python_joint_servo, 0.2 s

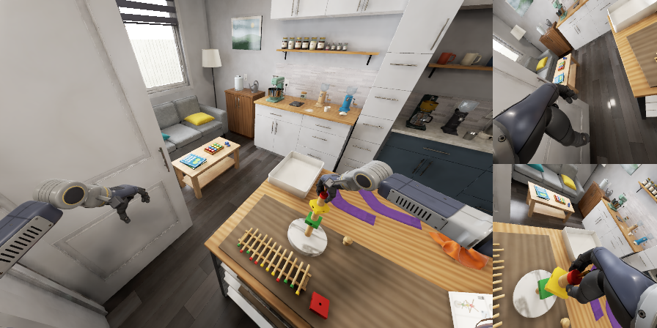R joints 64 86 -95 89 74 -50 20, 568 -312 1201, 0 -1 -100, 99 17 0, 23, tips 14 27 124, 24 65 126, 6 65 125, -10 40 59, -21 40 54. L joints 84 75 -83 95 75 -61 -3, 496 400 1212, 2 3 -100, -98 20 -1, 74, tips 15 -2 124, 24 -91 125, 7 -91 126, -10 -40 66, -21 -39 60. Torso joints 832. Base. Head 0 37. Camera 121 0 1707, 79 0 -61, 0 -100 0
right.servo_j([1.119, 1.499, -1.650, 1.547, 1.287, -0.877, 0.348])
right.gripper.move(0.023)
right.move_thumb(0.014, 0.027, 0.124)
right.move_index(0.024, 0.065, 0.126)
right.move_middle(0.006, 0.065, 0.125)
right.move_ring(-0.010, 0.040, 0.059)
right.move_little(-0.021, 0.040, 0.054)
left.servo_j([1.461, 1.303, -1.442, 1.661, 1.311, -1.056, -0.050])
left.gripper.move(0.074)
left.move_thumb(0.015, -0.002, 0.124)
left.move_index(0.024, -0.091, 0.125)
left.move_middle(0.007, -0.091, 0.126)
left.move_ring(-0.010, -0.040, 0.066)
left.move_little(-0.021, -0.039, 0.060)
torso.move(0.832)
base.move(0.000, 0.000, 0.000)
head.move(0.001, 0.650)

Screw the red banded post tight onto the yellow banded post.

right.servo_j([1.059, 1.518, -1.670, 1.613, 1.022, -1.026, 0.892])
right.gripper.move(0.007)
right.move_thumb(0.017, 0.038, 0.122)
right.move_index(0.023, 0.058, 0.124)
right.move_middle(0.006, 0.060, 0.123)
right.move_ring(-0.010, 0.041, 0.058)
right.move_little(-0.021, 0.041, 0.052)
left.servo_j([1.461, 1.303, -1.442, 1.660, 1.312, -1.056, -0.051])
left.move_index(0.024, -0.092, 0.125)
left.move_little(-0.022, -0.039, 0.059)
